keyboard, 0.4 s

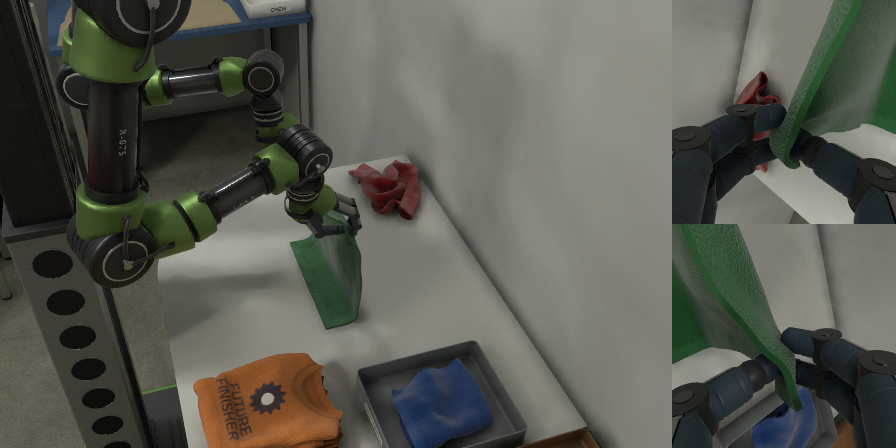R 27 915 1054, 59 76 27, 78 -63 7, 0, tips 0 -4 141, 12 7 144, -12 7 144. L -40 913 1260, 64 76 11, -67 63 -40, 0, tips 0 3 140, 12 -7 144, -12 -5 144. Base. Camera 1152, 0 65 76, 100 0 0

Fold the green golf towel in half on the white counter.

R> d19 f22 w6 k1 j2 L> d19 f22 w5 j2
